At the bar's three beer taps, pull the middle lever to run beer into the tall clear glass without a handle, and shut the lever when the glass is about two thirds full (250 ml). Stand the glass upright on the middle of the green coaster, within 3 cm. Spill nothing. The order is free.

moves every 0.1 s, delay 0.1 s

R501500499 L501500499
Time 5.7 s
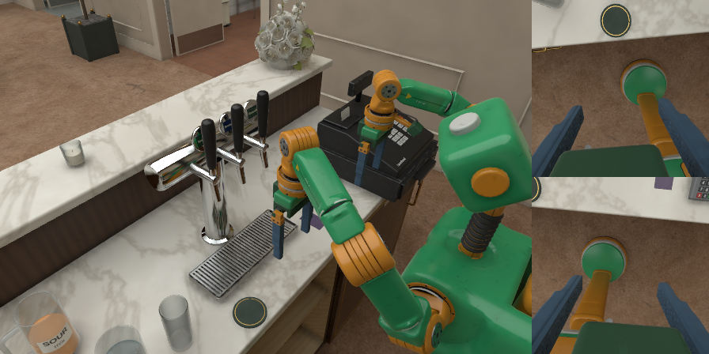C538 R562649442500600501564500577080e610606437 L513649386500600500563500578080e535608344

L499503499501499501500
L495508499502499503500e494504492
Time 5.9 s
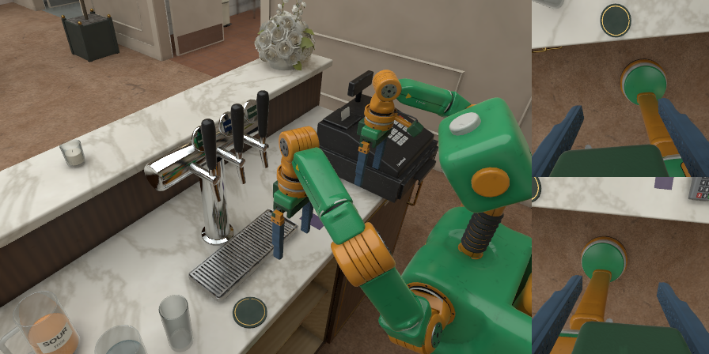C538 R562649442500600501564500577080e610606437 L513649386500600500563500578080e535608344

L487517498503498507500e488509484
L479525497505496511500e485514477
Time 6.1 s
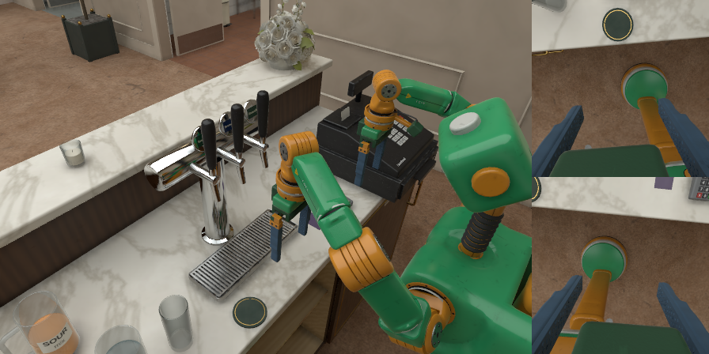C538 R562649442500600501564500577080e610606437 L511652386497600502562501578080e534609342

L474530496507495513500e482519473
L472532496508495514500e480524473
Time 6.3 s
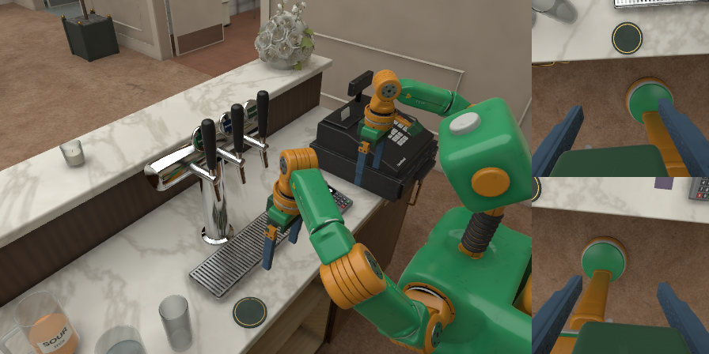C538 R562649442500600500564500577080e610606437 L506658385488599506559503580080e531612337

L472533496508495514500e480529475
R502500500 L472533496508495514500e482532478
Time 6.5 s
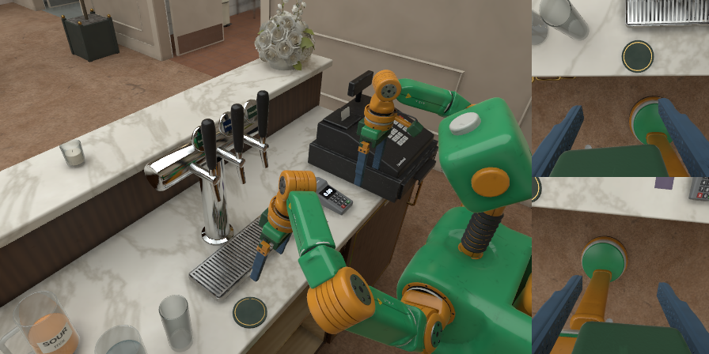C538 R562649442500600500564500577080e610606437 L499666384477597511556504583080e527617331

L472532497508494515500e485533481
L472532497508494515500e487534483
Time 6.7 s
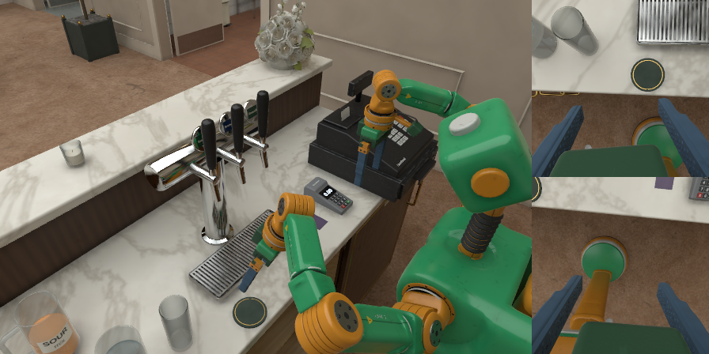C538 R562649442500600501564500577080e610606437 L493673383467593516553504585080e523624325

L472532496508495515500e491532484
L472532495507495515500e494530486
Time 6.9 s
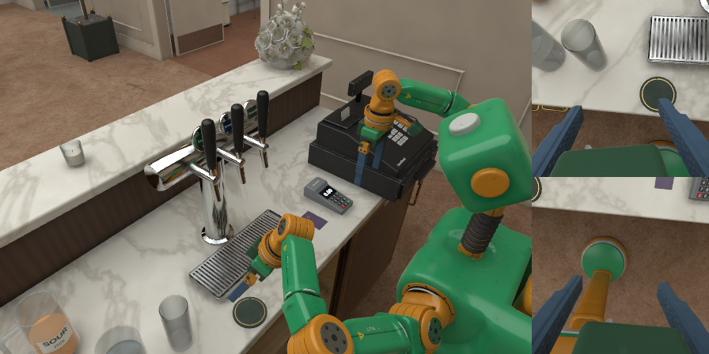C538 R562649442500600501564500577080e610606437 L487680383456587520549504587080e520631321

L472532495507494515500e496528489
L472531495507494515500e497529491
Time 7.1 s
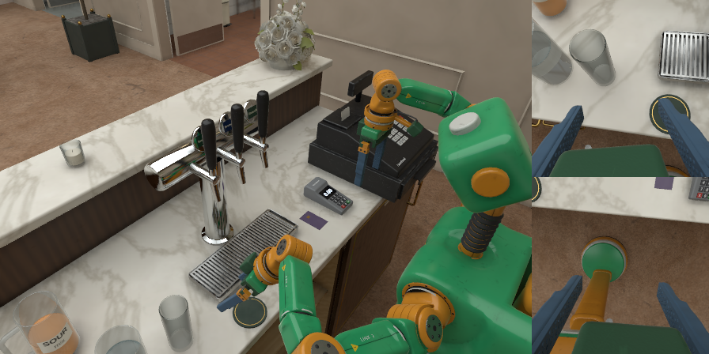C538 R562649442500600501564500577080e610606437 L480687382446581523545505589080e519638318

L472532495508495515500
L472531494508495515500
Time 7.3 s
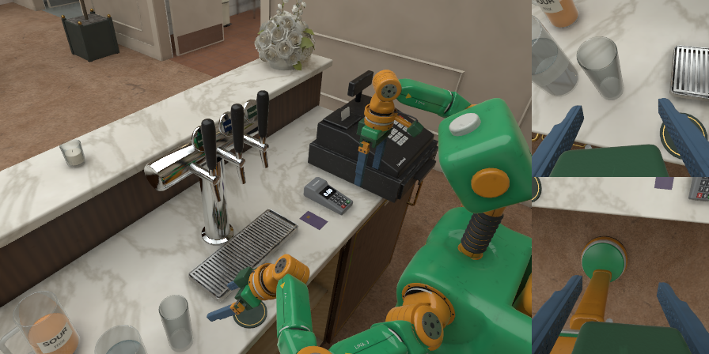C538 R562649442500600501564500577080e610606437 L474694381436573525541504591080e518644316

L474530494507495515500
Re499500500 L475529494507495514500e496519506
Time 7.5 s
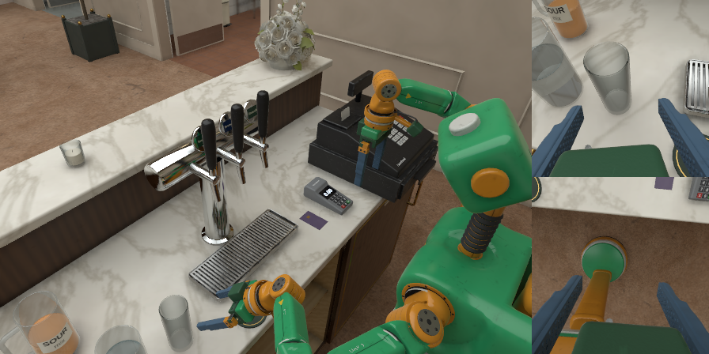C538 R562649442500600501564500577080e610606437 L468701380428564527537502593080e518649315

L481523495505496511500e495517507
L488517496503498508500
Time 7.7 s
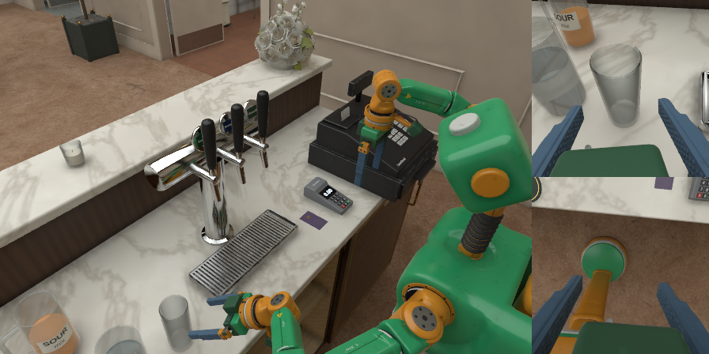C538 R562649442500600501564500577080e610606437 L462707379421555528534500594080e517653316

L494509498502499505500
L498503499
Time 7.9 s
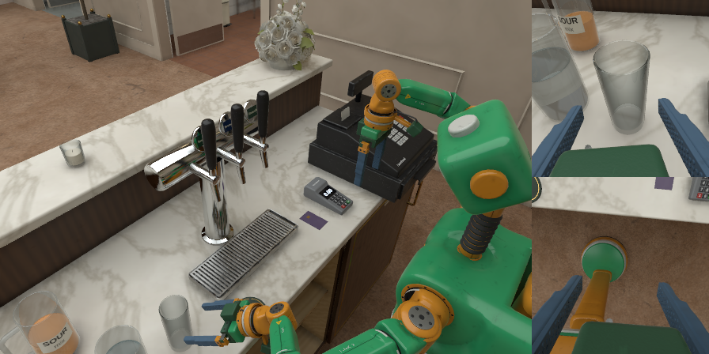C538 R562649442500600501564500577080e610607437 L460711379418551528533500595080e516656317

hold
hold
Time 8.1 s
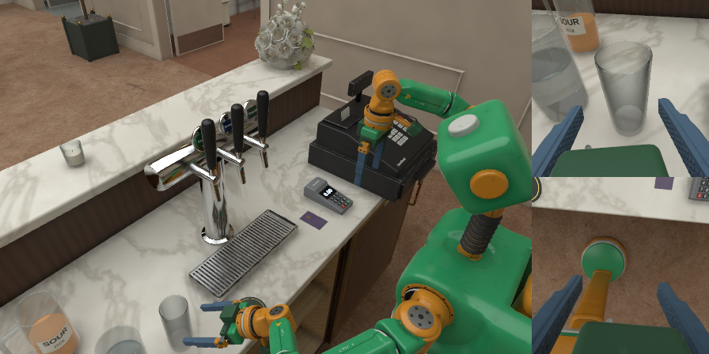C538 R562649442500600501564500577080e610607437 L459711379418550528532500595080e516656318

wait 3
L502499500
hold
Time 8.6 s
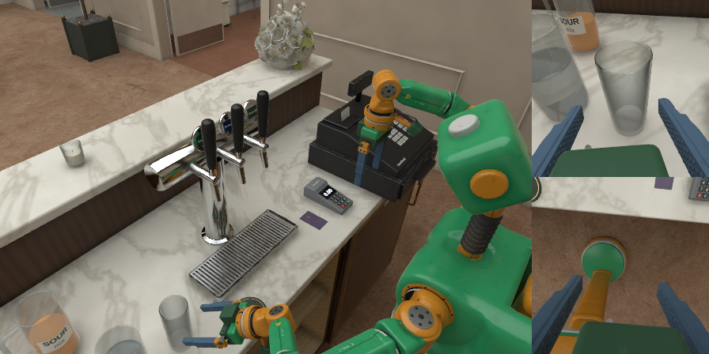C538 R562649442500600501564499577080e610607437 L460711379418550528532500595080e516656318

hold
L502500500
L500505504
L495511508
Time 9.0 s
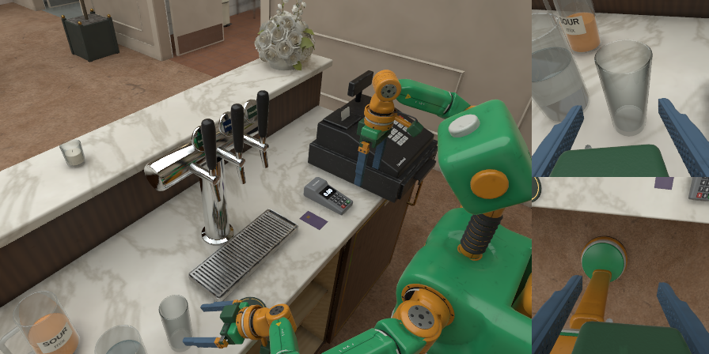C538 R562649442500600501564499577080e610607437 L460711378418550528532500595080e516656318

L484516511
L474518513
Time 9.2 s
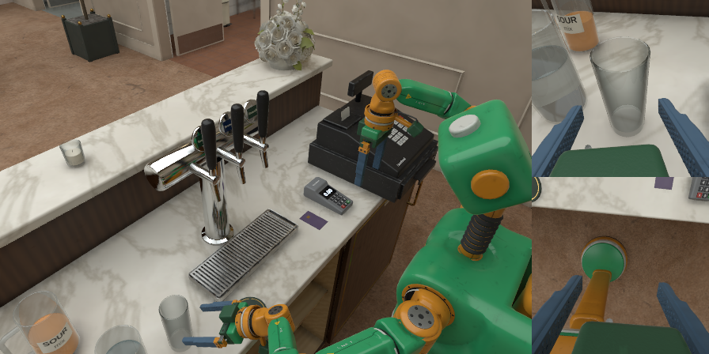C538 R562649442500600501564499577080e610607437 L458713380418550528532500595080e515657321

L471516512
L474511509
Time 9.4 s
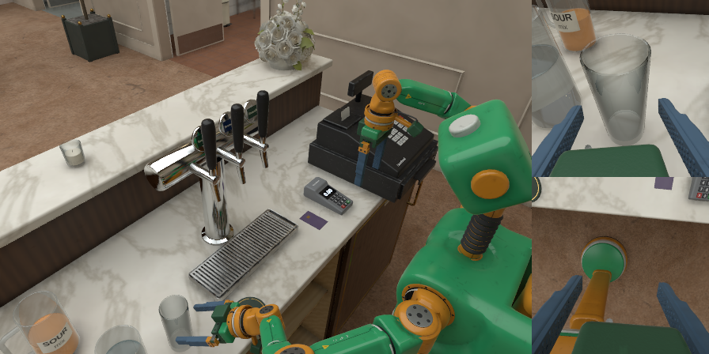C538 R562649442500600501564499577080e610607437 L452718383418550528532500595080e513659326

L481506507
L489503504
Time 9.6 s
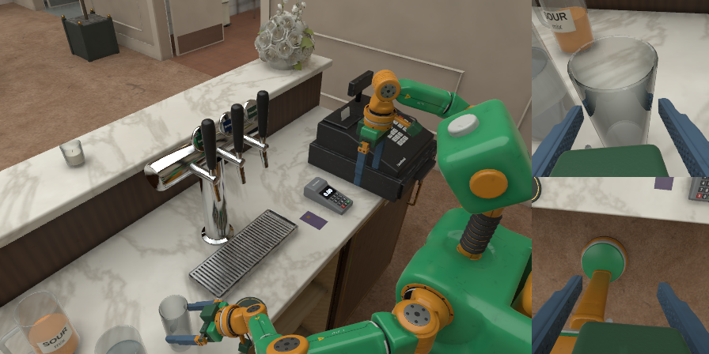C538 R561649442500600501564499577080e610607437 L446721385418550528532500595080e512660331

L496500502
L500499500
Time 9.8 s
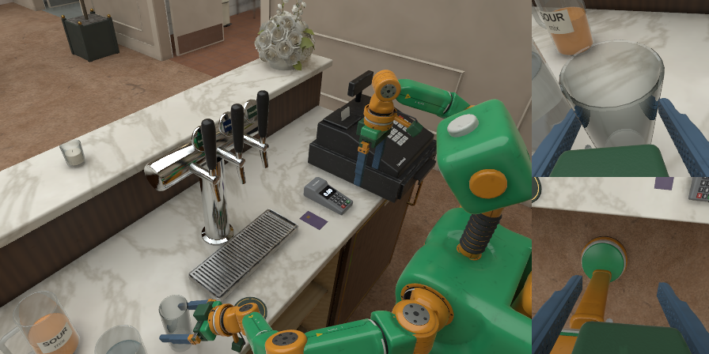C538 R562649442500600501564499577080e610607437 L443722386418550528532500595080e511661333

hold
L501499500500500500460
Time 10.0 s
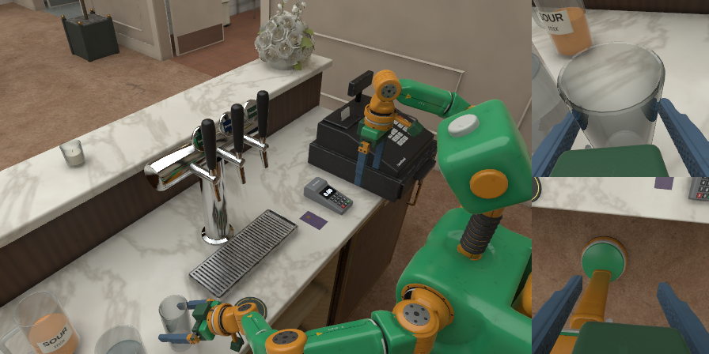C538 R562649442500600501564500577080e610607437 L442722386418550528532500595080e511661333

L501499500500500500460
L502499500500500500460
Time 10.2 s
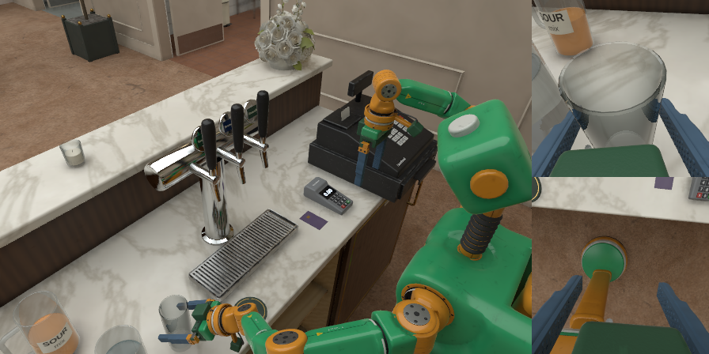C538 R562649442500600501564499577080e610607437 L442722386418550528532500595074e511661333

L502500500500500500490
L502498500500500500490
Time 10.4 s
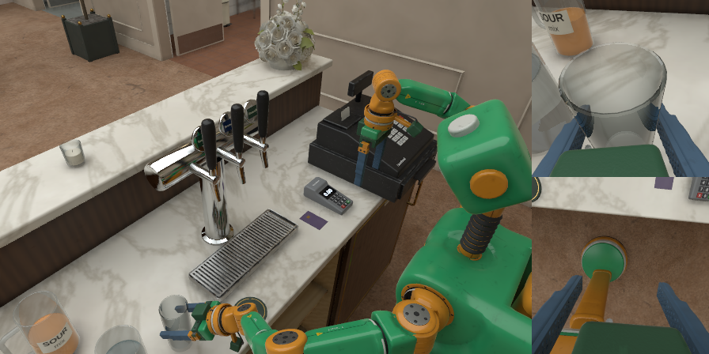C538 R562649442500600501564499577080e610607437 L442722386418550528532500595063e511661333

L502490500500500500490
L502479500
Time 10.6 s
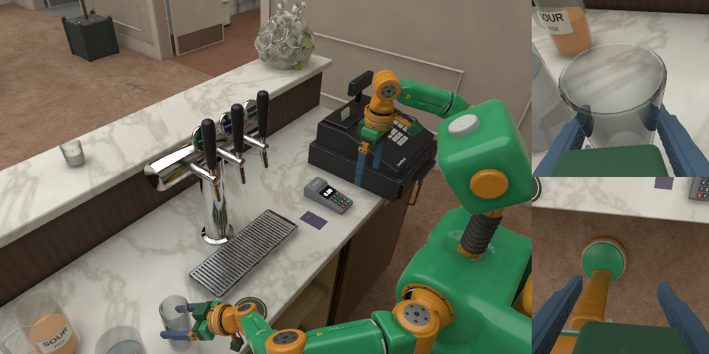C538 R562649442500600501564499577080e610607437 L442721386418550528532500595063e511661333

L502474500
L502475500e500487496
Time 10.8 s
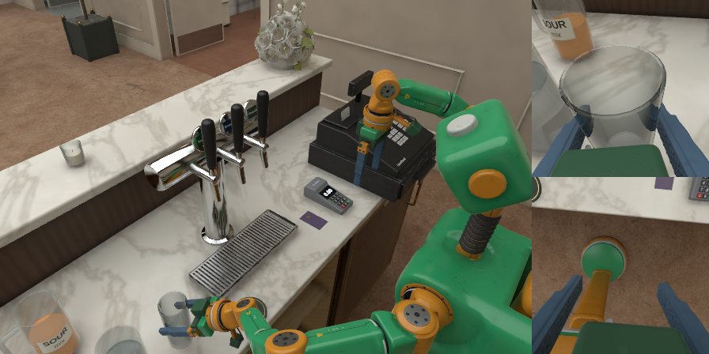C538 R561649442500600501564499577080e610607437 L442716386418551528532500595064e511659332

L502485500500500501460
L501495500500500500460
